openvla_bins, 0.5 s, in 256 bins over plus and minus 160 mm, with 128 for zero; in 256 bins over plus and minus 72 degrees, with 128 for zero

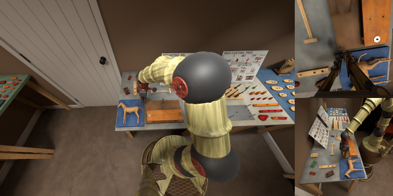R -29 17 834, -1 51 86, -8 86 -51, 12. Base. Head 0 58. Camera 801, 0 -52 -85

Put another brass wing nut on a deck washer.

146 193 75 128 122 120 16 128 128 128 128 128
